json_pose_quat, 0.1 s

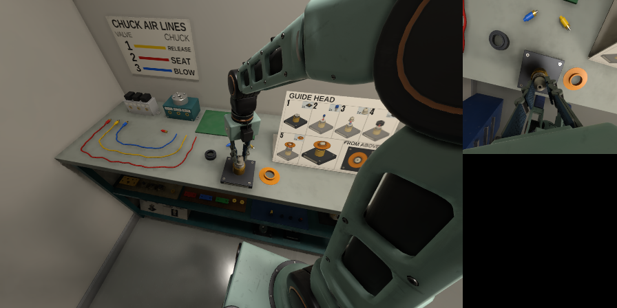R 357 260 112, 0 0 -100, 63 -78 0, 27. Base. Camera -7 161 568, 61 22 -76, 34 -94 0
{"arm": {"position": [0.357, 0.260, 0.112], "rotation": [0.001, 0.943, 0.334, 0.002], "gripper": 0.027}, "base": [0.000, 0.000, 0.000]}

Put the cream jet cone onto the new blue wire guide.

{"arm": {"position": [0.357, 0.260, 0.107], "gripper": 0.013}}
